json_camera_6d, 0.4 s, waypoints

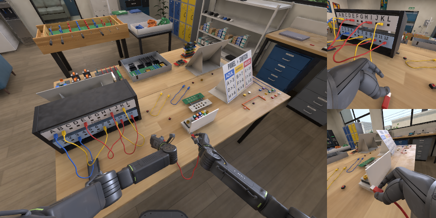R 174 155 727, -49 2 87, 76 -48 44, 4, tips 13 28 104, 13 51 105, 6 37 52, -8 35 47, -18 35 43. L -31 166 787, 17 -8 98, 97 18 -16, 16, tips 12 -20 104, 13 -59 105, 6 -36 58, -8 -33 52, -18 -33 47. Base. Head 0 48. Camera 742, 0 -67 -75
{"right": {"position": [0.174, 0.155, 0.727], "rotation": [-0.431, -0.876, -0.217, 0.760, -0.482, 0.436], "gripper": 0.004, "thumb": [0.013, 0.028, 0.104], "index": [0.013, 0.051, 0.105], "middle": [0.006, 0.037, 0.052], "ring": [-0.008, 0.035, 0.047], "little": [-0.018, 0.035, 0.043]}, "left": {"position": [-0.031, 0.166, 0.787], "rotation": [0.160, -0.981, -0.113, 0.972, 0.177, -0.156], "gripper": 0.016, "thumb": [0.012, -0.020, 0.104], "index": [0.013, -0.059, 0.105], "middle": [0.006, -0.036, 0.058], "ring": [-0.008, -0.033, 0.052], "little": [-0.018, -0.033, 0.047]}, "base": [0.000, 0.000, 0.000], "head": [-0.001, 0.839]}

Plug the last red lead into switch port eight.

{"right": {"position": [0.173, 0.155, 0.727], "rotation": [-0.432, -0.876, -0.216, 0.760, -0.482, 0.435], "gripper": 0.000, "thumb": [0.014, 0.038, 0.101], "index": [0.015, 0.040, 0.101], "middle": [0.006, 0.037, 0.052], "ring": [-0.008, 0.034, 0.047], "little": [-0.018, 0.035, 0.043]}, "left": {"position": [-0.040, 0.172, 0.768], "rotation": [0.237, -0.962, -0.137, 0.937, 0.264, -0.229], "gripper": 0.017, "thumb": [0.012, -0.018, 0.104], "index": [0.013, -0.060, 0.105], "middle": [0.006, -0.037, 0.062], "ring": [-0.008, -0.033, 0.054], "little": [-0.018, -0.033, 0.049]}, "base": [0.000, 0.000, 0.000], "head": [-0.001, 0.839]}
